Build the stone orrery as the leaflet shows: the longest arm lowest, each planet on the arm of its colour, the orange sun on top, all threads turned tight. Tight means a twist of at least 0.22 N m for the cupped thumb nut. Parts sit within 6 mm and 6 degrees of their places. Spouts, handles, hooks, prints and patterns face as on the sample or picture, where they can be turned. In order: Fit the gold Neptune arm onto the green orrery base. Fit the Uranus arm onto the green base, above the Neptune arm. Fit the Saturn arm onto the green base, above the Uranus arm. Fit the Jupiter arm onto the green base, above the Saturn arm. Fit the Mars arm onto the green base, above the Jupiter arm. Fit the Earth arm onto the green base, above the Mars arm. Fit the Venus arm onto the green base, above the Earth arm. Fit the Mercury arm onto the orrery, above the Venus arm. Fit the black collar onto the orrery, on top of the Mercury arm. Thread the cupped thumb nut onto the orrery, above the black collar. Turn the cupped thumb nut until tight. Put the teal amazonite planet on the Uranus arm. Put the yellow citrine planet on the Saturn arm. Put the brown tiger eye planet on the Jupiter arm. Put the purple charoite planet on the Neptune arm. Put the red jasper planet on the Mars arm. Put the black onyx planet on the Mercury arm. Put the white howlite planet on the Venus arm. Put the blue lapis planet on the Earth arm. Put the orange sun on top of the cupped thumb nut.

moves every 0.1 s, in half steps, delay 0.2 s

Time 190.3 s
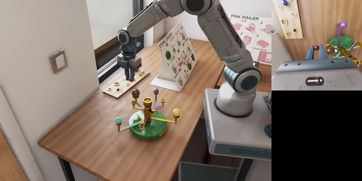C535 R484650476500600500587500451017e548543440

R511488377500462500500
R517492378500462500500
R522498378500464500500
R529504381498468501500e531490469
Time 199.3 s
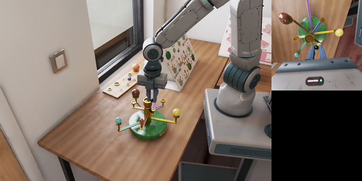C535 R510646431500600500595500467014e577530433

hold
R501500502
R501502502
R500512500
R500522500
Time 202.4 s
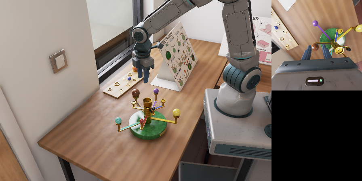C535 R499642474500600507541506409037e562535435

R488522604503576505500
R493522605502574506500
R494522605502574506500
R497524606502574506500e431552537
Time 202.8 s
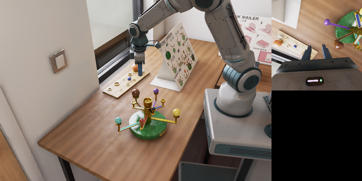C535 R496646497501600508486509401037e547543439

R497528606500574506500e433556544
R499530608500572506500e441558557
R507530612499570504500e447560568
R509532613497566505500e454564578
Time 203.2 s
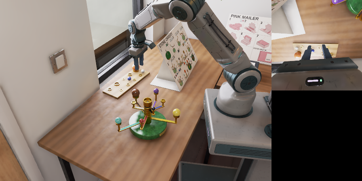C535 R495652520502600507436507424037e533555450

R511538611495560505500
R516542609495554505500
R520544598495542503500
R518548578497528503500
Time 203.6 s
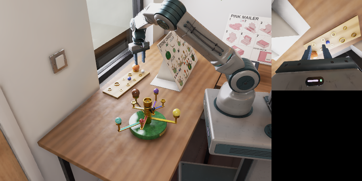C535 R497659544502600504408503462037e525569468

R514546552497516503500
R507536527
R503522512500502500500
R501510502
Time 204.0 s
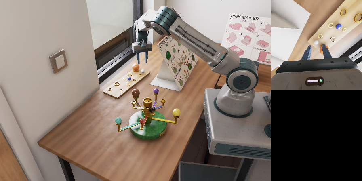C535 R501669559500600500402500480037e524578481

hold
hold
hold
hold
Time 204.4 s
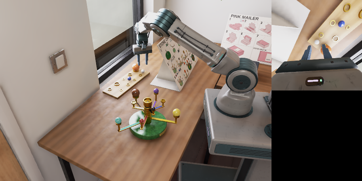C535 R501671559501600500402501481037e524579481

R500516500
R500534500e490520503
R500552500e487530505
R499560498e488532509
R502550499e492526508
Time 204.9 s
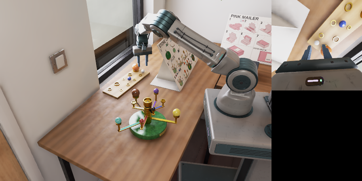C535 R501676559501600500402501480037e522583482

R502530499
R500512500
hold
R500500500
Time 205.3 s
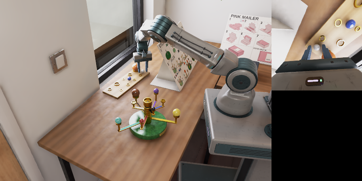C535 R501685559501600500402501480037e521587483

R500500500500500500463
hold
hold
hold
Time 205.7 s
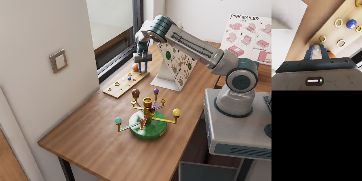C535 R501685559501600500402501480022e521587484

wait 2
R500488500
R499470498
R498444494500498500500
R496424486500494500500
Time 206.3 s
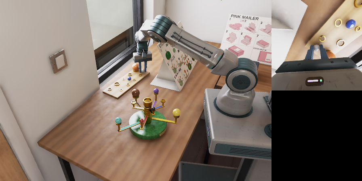C535 R501682559501600500402501480021e522585483

R492412461500488500500
R484412432500484500500e511434433
R479424406500480500500e511434416
R478440394499476498500e516438413
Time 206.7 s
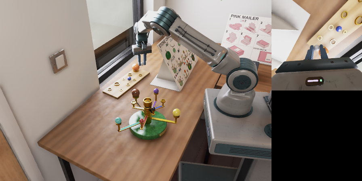C535 R499665551500600501404500473021e524573474

R479452388499472498500e521442414
R480462383498470499500e527446414
R481470381498468501500e533448419
R483474380500468500500e537452422
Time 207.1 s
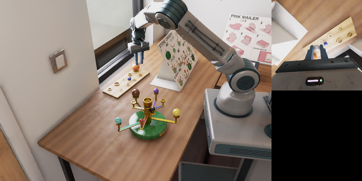C535 R494654527500600501411501454021e529560455

R487478379500468500500e542456425
R488482377499468498500
R488486377499468498500
R488490377498468501500
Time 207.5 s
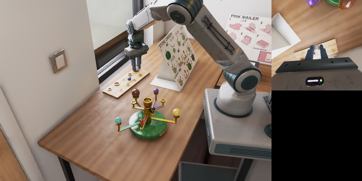C535 R491649501500600501425501434021e538550438

R491492378498470501500e548474446
R495494377500472500500e544480447
R495496377500476500500e543482450
R495498379500480500500
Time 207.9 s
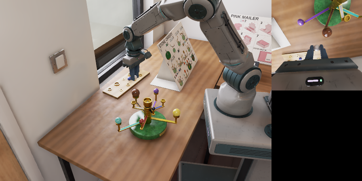C535 R490647475500600501441501419021e548544426

R495502394498484501500
R497506410499490498500
R498506436499496498500
R498508461498498501500
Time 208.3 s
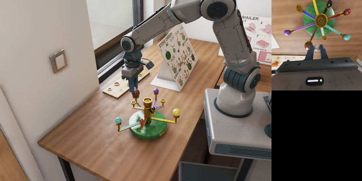C535 R489648452500600501451501413021e555542418

R500506484
hold
hold
R500510500
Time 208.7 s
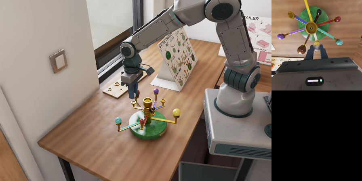C535 R489649446500600500452500412021e556542417

R500522500
R498530501
R498528501
R500522500
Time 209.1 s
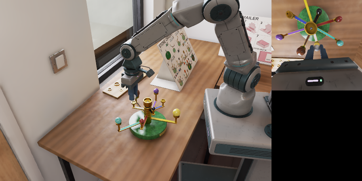C535 R489653446500600500452500412021e554543416

R500514500
R500508500
R500502500
hold
